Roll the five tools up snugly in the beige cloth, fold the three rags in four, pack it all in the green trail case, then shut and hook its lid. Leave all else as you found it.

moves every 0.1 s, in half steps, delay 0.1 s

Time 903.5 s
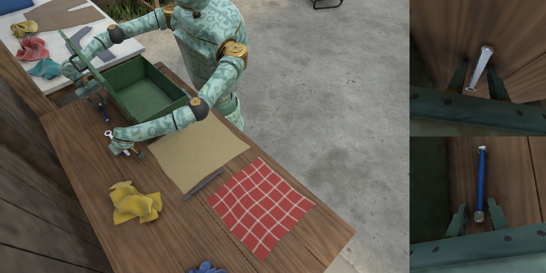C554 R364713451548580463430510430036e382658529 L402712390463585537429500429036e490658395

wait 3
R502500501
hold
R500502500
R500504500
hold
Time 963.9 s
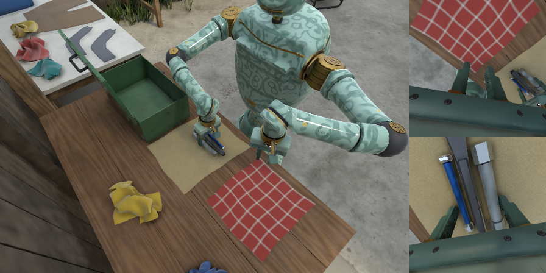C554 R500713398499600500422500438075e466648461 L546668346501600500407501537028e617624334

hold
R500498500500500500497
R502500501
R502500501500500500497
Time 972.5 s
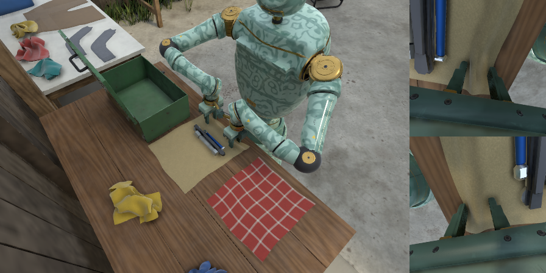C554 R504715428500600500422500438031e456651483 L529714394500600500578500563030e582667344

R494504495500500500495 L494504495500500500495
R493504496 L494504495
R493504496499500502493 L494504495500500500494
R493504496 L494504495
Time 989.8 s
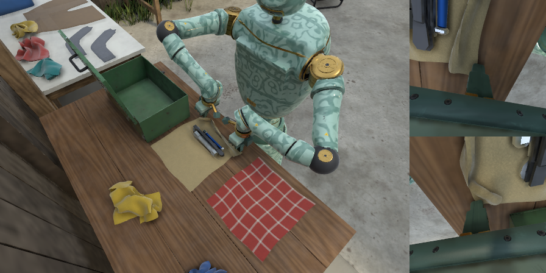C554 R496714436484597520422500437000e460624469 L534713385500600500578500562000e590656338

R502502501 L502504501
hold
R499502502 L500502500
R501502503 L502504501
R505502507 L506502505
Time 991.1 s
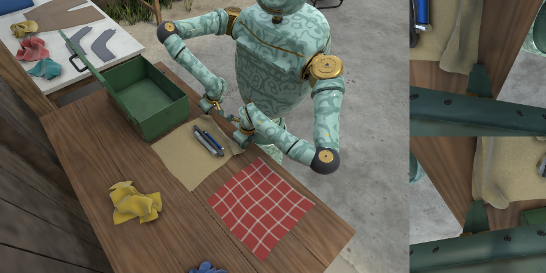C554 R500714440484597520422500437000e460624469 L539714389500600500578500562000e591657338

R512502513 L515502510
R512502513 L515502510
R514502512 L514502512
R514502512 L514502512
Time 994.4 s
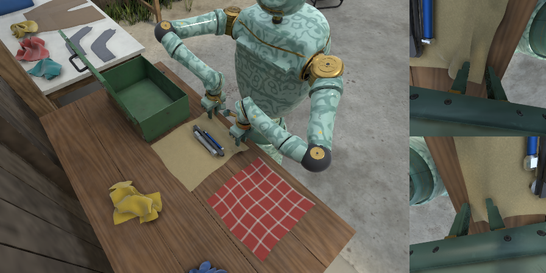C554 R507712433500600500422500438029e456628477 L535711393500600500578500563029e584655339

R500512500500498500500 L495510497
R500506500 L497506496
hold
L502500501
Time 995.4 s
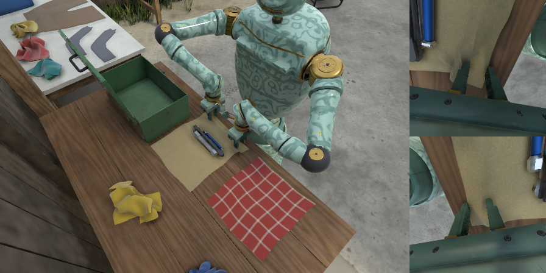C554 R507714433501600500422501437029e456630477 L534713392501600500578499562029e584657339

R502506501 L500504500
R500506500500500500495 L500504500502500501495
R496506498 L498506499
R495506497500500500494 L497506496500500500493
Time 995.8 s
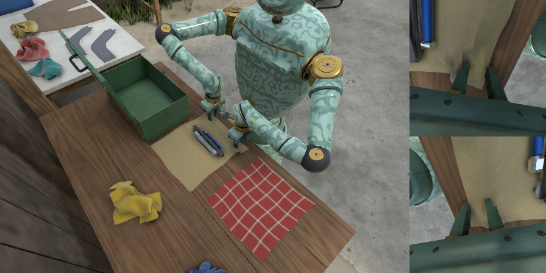C554 R507715433501600500422501437024e456630477 L534714392500600500578500562025e584657340

R495506497 L496504496
R493504496500500500495 L496504496500500500495
R494504495 L494504495
R494504495500502500493 L494504495500500500493
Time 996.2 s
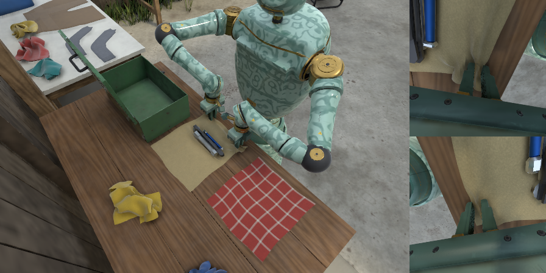C554 R506715432501600500423501437014e456630477 L534714392500600501578500562013e584657340

R492504494500502500493 L490504493500500500493
R491504495 L492504494
L496504496
hold
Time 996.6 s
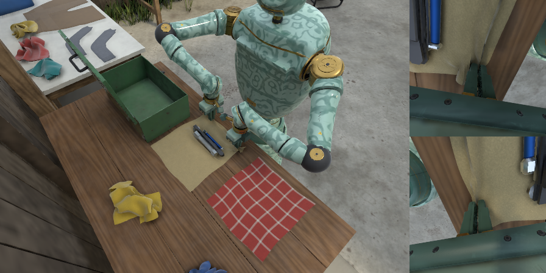C554 R505715431501600500422501437005e456630477 L532714391500600501578499562003e584657340

hold
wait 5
R496494498 L497494496499500497500
R494482495503500499500 L496482496502498496500
R491470491504500496495 L493472496503498495495
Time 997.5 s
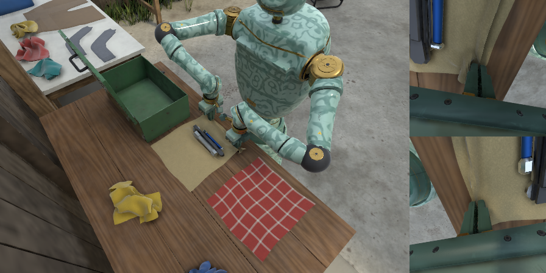C554 R504714431501600500422501437004e456630477 L532713390501600501578498562003e584657339

R489464490506500492500 L492466494505500494500
R484464487507500490500 L487466491507500490500
R480468483507500490500 L484470487508500488500
R482476486506500492500 L486478488506500492500
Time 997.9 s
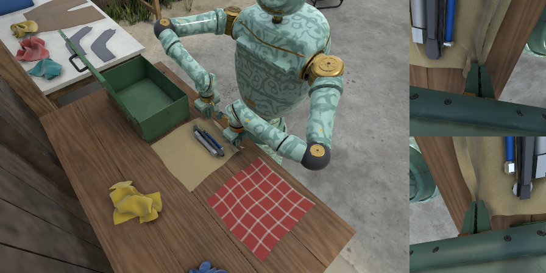C554 R501707428507600505422509438002e456626479 L529706389507600505578491563002e582651339

R488484489505500494500 L490484493504500496500
R494492495 L495492497
L498498499501500498500
R500500500
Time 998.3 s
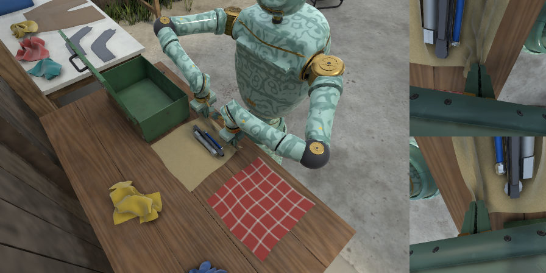C554 R499704426511599508423514438002e456624479 L527704387510599508577487562002e580649339

hold
hold
R495492497503500499500 L496492496503500499500
R487486491504500496500 L488484492504500496500
R483480485506500492500 L484478487506500492500
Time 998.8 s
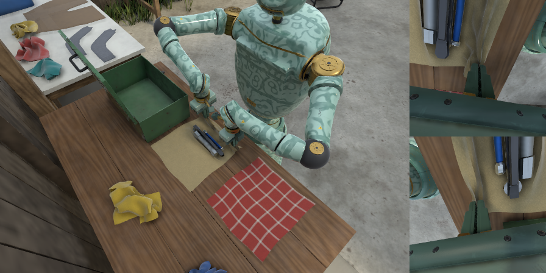C554 R498703426511599509423514438002e456624479 L527703387511599509577486562002e579648339

R480480483507500490500 L481478484507498490500
R476484481507500490500 L478484482507498490500
R476490481507500490500 L476492481507500490500
R474498480508500488500 L476498481510500489500
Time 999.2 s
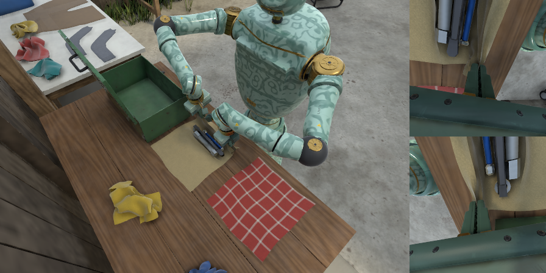C554 R494700422517598514424522439002e456623478 L523699383518597514575478562002e576645339

R474502480510500489500 L477500479510500489500
R474504480510500489500 L475504478510500489500
R473504477510500489500 L475506478508500488500
R474506480508500488500 L476506481508500488500
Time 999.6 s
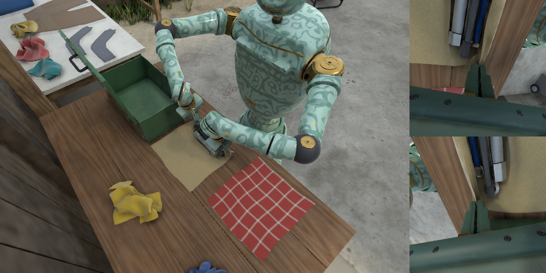C554 R488700417525594521426533441002e458625474 L517699379526594521573467559002e571645341

R476510481508500488500 L476508481507500490500
R477512484507500490500 L480510483506500492500
R480512486506500492500 L483512485506500492500
R486510488504500496500 L486512488505500494500
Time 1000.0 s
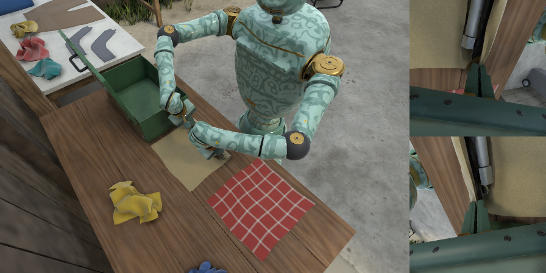C554 R483702413534590527430543443002e461628467 L512701375533590527570457557002e565645345

R488508492504500497500 L490510493
R496504496 L496504496501500498500
hold
hold
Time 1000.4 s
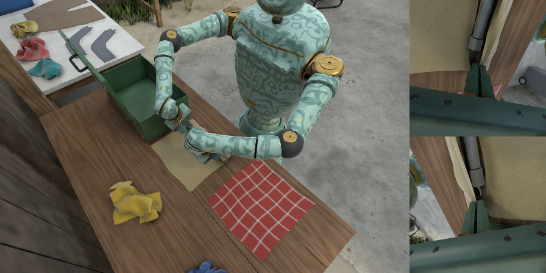C554 R480704411536589529431546445002e463630464 L510703373536588529569453556002e562647347

hold
R495502497504500497500 L497502496501500498500
R489508495 L492508494504500497500
R487514491504500496500 L487514491504500497500
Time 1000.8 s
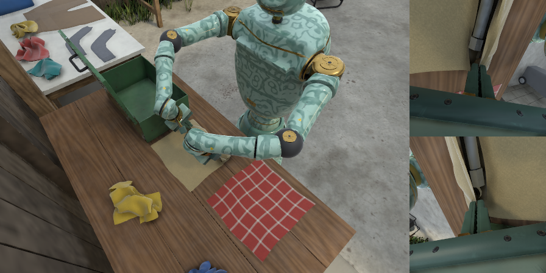C554 R480704411537588530431547445002e463631463 L509703372537588530568453556002e561647347

R484518492504500496500 L488516489502500496500
R487520491 L489520490
R490524493 L491522491
R493520496 L494520495
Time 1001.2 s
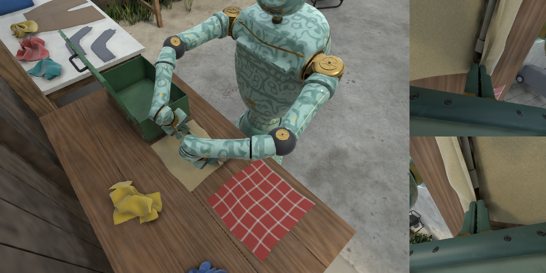C554 R477708409540586532433551446002e467635458 L507707370539587532567450554002e557649351

R496514498 L497514496
hold
R499502502 L503502499
hold
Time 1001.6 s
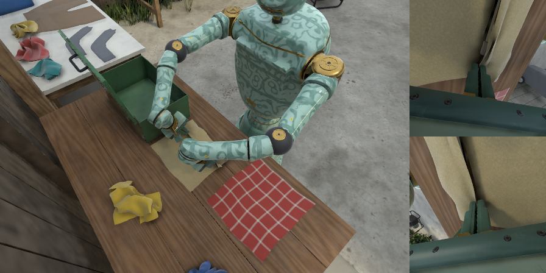C554 R476711408540586532433551446002e468637457 L505710370539587532567450554002e556651352

hold
R495498497500500500512 L497498496500500500512
R491496495 L495496493
R494494495 L494496495
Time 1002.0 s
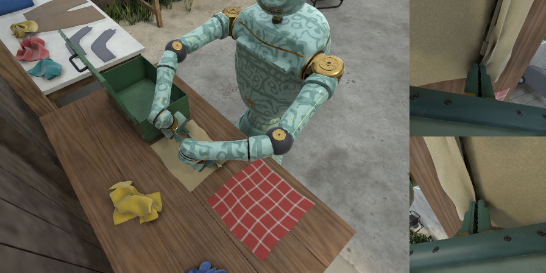C554 R476711408540586532433551446014e468637457 L505710369539587532567450554005e556651352

R496494496 L496494496
hold
R500498500
hold
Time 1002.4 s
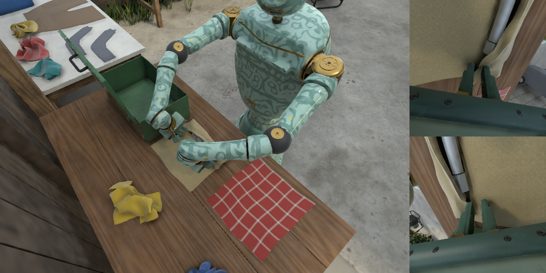C554 R474710407540586532433551446014e469637455 L504709368539587532567450554014e555650353

hold
R492486494 L490488493
R480474486499500502516 L480476486500500500516
R472470477494500508500 L472472479495500506500
R467472472488500514500 L467474477489500512500
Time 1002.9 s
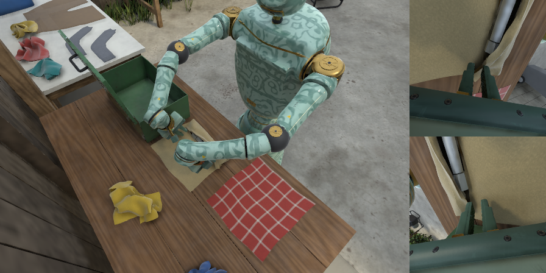C554 R472708405539586532433550446016e471637454 L502707366539587532567450554018e553648355

R465474471483498520500 L466478474484502519500
R465478471480500526500 L464482477479502523500
R465484471479500528500 L464486477477500527500
R464488468477500527500 L463492477477500527500
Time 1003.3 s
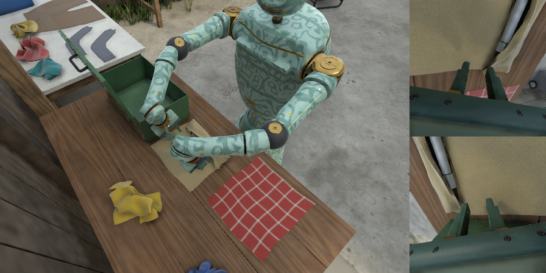C554 R465703399526594522427534441030e470631454 L495703361528594522573465558030e552645354

R463498468479500523500 L460500473481500524500
R459506466484500519500 L457508469483500520500
R454520463486500518500 L455520466486500518500
R452530462487500516500 L455528466487500516500
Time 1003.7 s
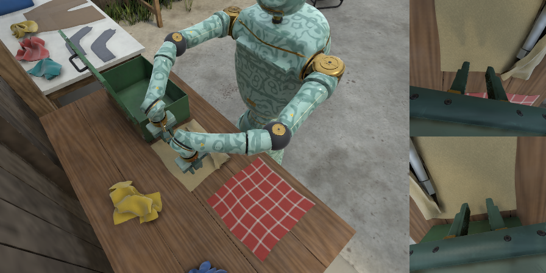C554 R457702392510599508423513438030e469630456 L486702355511599508577487562030e553645354

R462530469489500512500 L463528472489500512500
R473522477493500510500 L471522481493500510500
R486512488 L485512490495500506500
hold
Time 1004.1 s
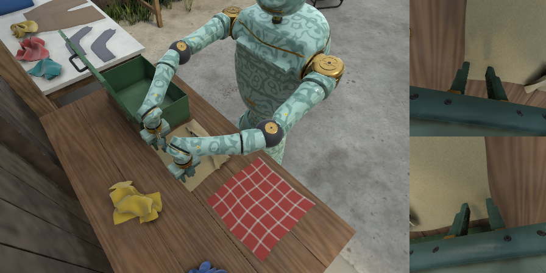C554 R448708385501600501422501437030e473636451 L477708349502600501578498563030e549648358

hold
hold
R500506500 L500506500
R500512500499500502500 L498512499
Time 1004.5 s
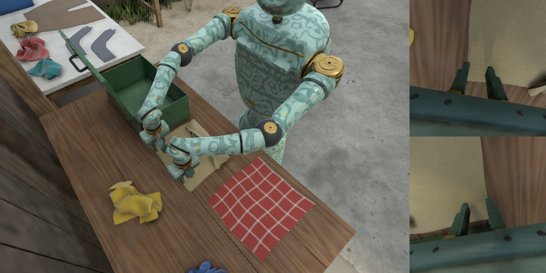C554 R448709385500600500422500437030e474637450 L477708349500600500578500563030e549648359

R500516500 L498516499
R500516500 L498514499
R500518500 L498514499
R500516500 L496512498
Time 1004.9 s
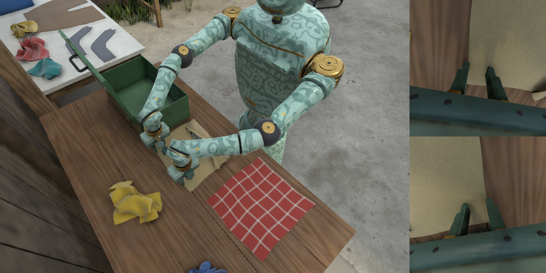C554 R447712384499600500422500437030e475639449 L476712348501600500578500563030e548650360

L498508499
R500502500 L499502502502500501500
hold
hold
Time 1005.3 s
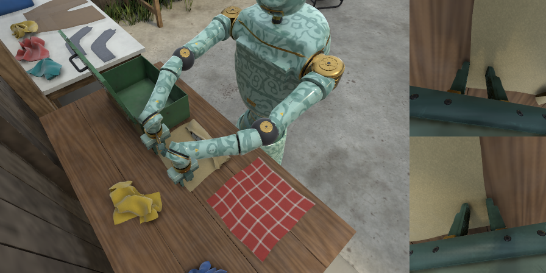C554 R447714384499600500422499437030e476641449 L476713348500600500578500563030e547651362

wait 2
L502500501
R502502501 L502502501
R502504501 L502504501
R500506500 L502506501
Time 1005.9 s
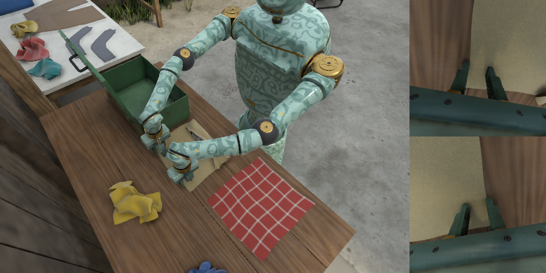C554 R447714384499600500422499437030e476641449 L476714348500600501578500563030e547651361

R500506500498500499495 L502506501500500500494
R503506504 L505506503
R504506504500500500495 L507506504500500500495
R504506504 L507506504
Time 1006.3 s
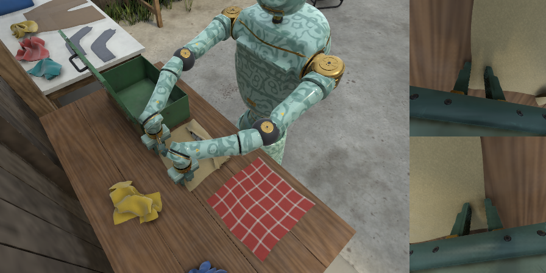C554 R448715384500600499422499437025e476641449 L476714348499600500578500563024e547651361

R504506504500500500495 L507506504501500498495
R505506507 L506506505
R505506507500500500493 L506506505501500498493
R509506509500500500493 L510506507501500498493
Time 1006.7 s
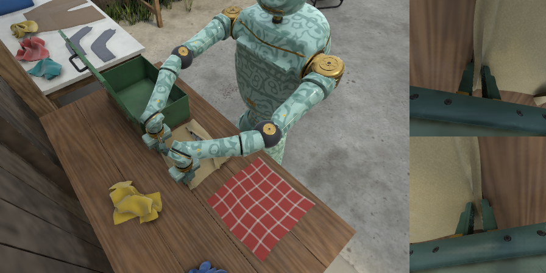C554 R448715385499600499422499437015e474640451 L477714349499600500578500563014e549651359

R508506506502500501495 L510506507500500500495
R506506505 L507506504
R503506504501500498500 L504506500501500498500
hold
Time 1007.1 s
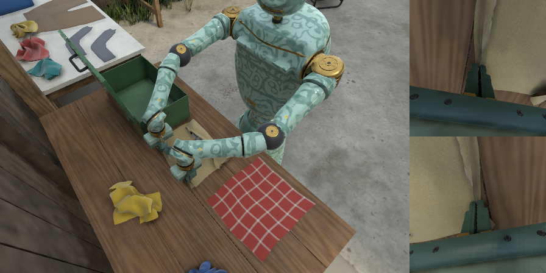C554 R450715386499600499422499437002e472639453 L478714350499600500578501563002e551652358

hold
hold
R503488504 L504490502498500499500
R506472505 L507472504497500501500
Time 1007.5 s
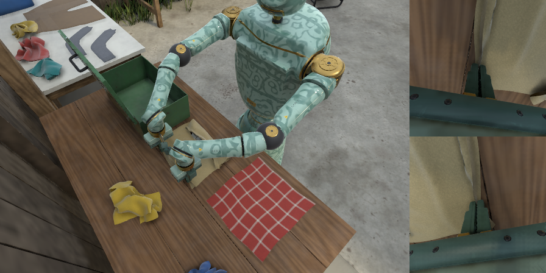C554 R450715386499600499422499437002e472639453 L478714350499600500578500563002e550652358

R511452510498502504500 L511450505496500503500
R516440513497502505500 L515440510496500504500
R519436516497500505500 L517438515496500504500
R521440515496500504500 L520442517496500504500
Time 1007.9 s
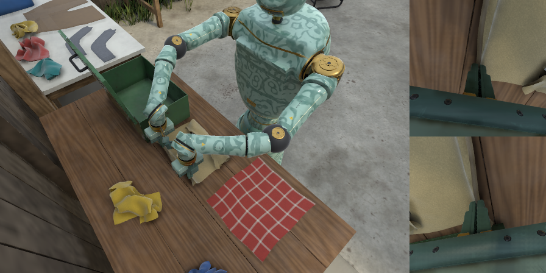C554 R452706388497600498422496438002e467631457 L480705351497600497578504563002e555648353

R524442519496500504500 L524444519496500504500
R528444523496500504500 L528446523497500505500
R534448526496500504500 L533450528497500505500
R539454529496500504500 L537454530496500504500
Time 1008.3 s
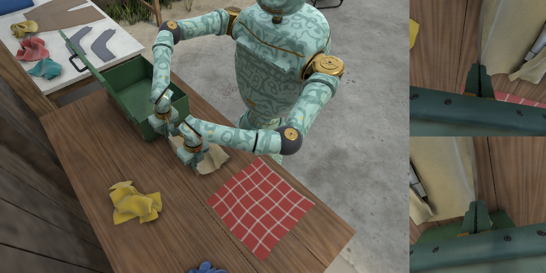C554 R457694392493600495422491438002e463620465 L485693356493600494578510562002e561642347

R540460532497500505500 L537460532496500503500
R542464532497500505500 L539466533496500503500
R544470533497500505500 L541470534496500504500
R545474536496500504500 L543474535497500505500
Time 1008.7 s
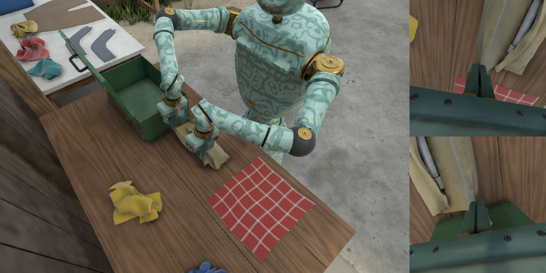C554 R465685398488599491423486438002e461612473 L493684362489599490577514562002e567637342

R545480536496500504500 L543480535497500505500
R542484532 L539484533496500503500
R534490526498500504500 L533490528497500501500
R526494520 L525494522499500502500
